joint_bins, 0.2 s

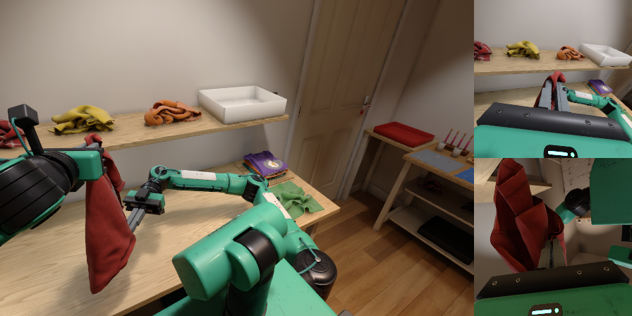R joints 89 17 -76 92 -14 67 -71, 420 129 236, -75 65 -12, -66 -75 1, 3. L joints 151 58 -80 122 92 -69 56, 403 169 505, 88 -42 -21, -42 -91 0, 7. Torso joints 390. Base. Camera -118 170 757, 70 -51 -51, -56 -83 7

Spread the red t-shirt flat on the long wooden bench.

128 128 128 128 128 128 128 12 128 128 128 128 128 128 128 13 128 128 128 128
